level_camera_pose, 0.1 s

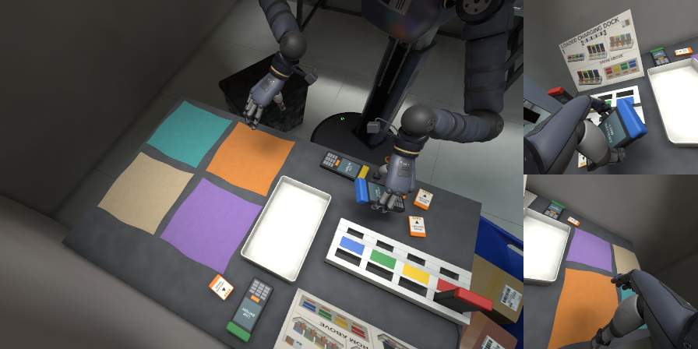R -22 691 584, 0 100 0, -82 0 -58, 96, tips 15 -12 123, 21 106 124, 4 106 125, -13 107 122, -28 104 102. L 274 727 326, -21 98 1, 7 0 100, 63, tips 15 -8 124, 24 -86 125, 6 -86 125, -10 -43 56, -22 -42 51. Base. Camera 891, -5 88 48, 100 6 0
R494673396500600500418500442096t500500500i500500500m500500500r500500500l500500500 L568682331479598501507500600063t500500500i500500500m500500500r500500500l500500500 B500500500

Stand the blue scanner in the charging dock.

L567678329469595499497500600048t501482499i500510500m500509499
